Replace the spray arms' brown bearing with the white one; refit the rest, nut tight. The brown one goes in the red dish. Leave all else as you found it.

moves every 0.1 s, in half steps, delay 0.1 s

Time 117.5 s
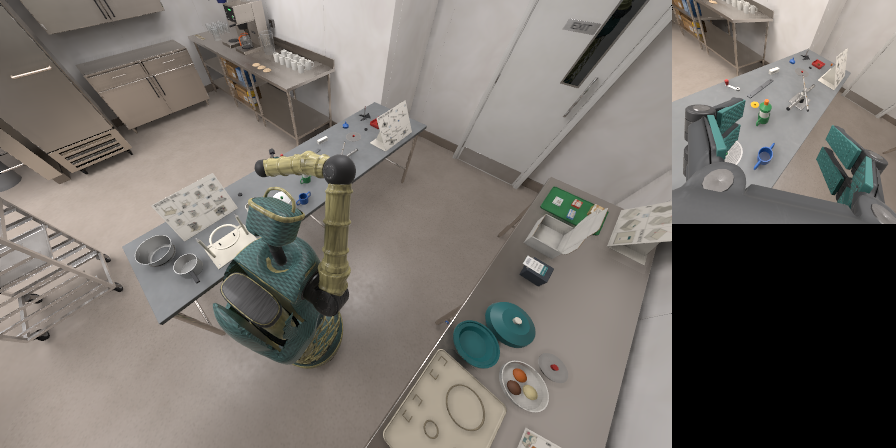C555 R426711511526553581595500469100e504633404

B557498492
B560498492
B562498492
B564499493
B566499494
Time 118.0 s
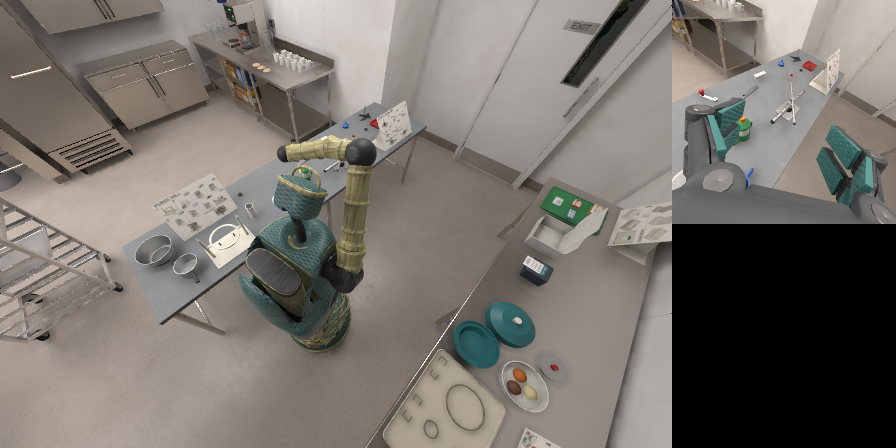C555 R452712538529553580594500466100e524633427

B568499492
B569499491
B570499491
B572499491
B573499491
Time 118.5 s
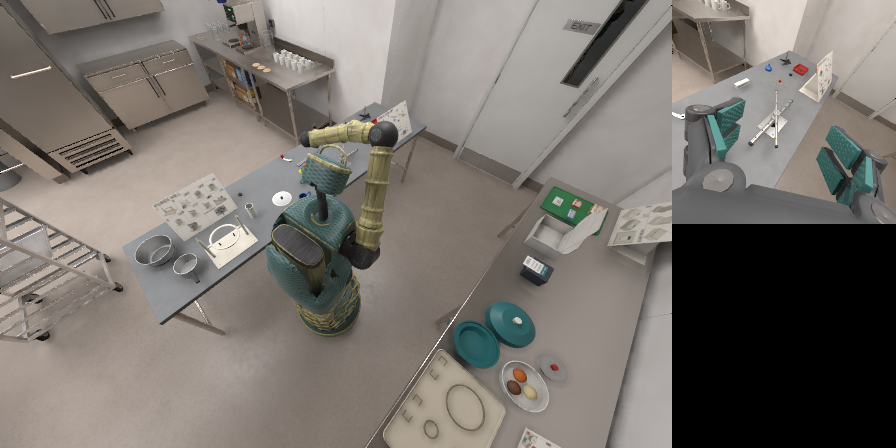C555 R480712568532553579593500462100e549633454

B574499491
B575499491
B575499490
B576499490
B576499490
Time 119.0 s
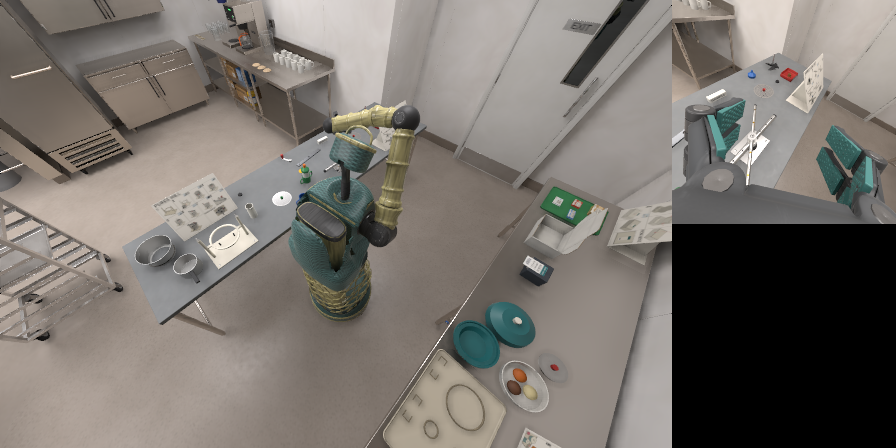C555 R512711599535553577591500459100e576633483

B576499490
B577499490
B577499491
B577499491
B576499490
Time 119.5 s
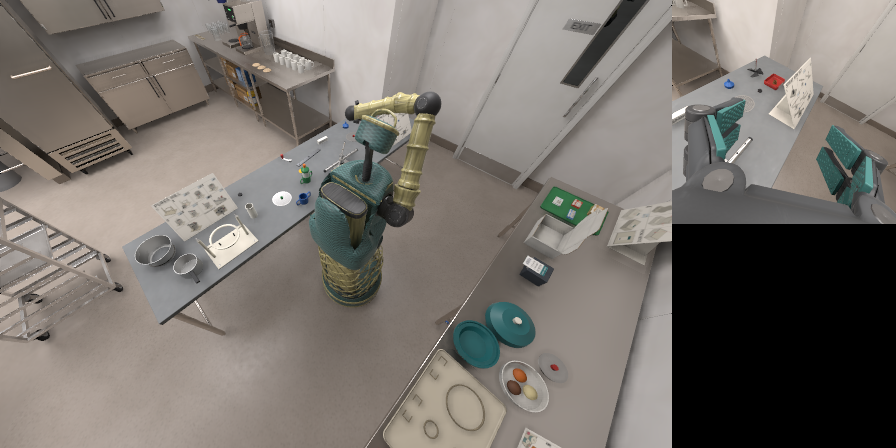C555 R546712630538553576589500455100e606633512

B575499490
B574499490
B574499490
B573499491
B572499491
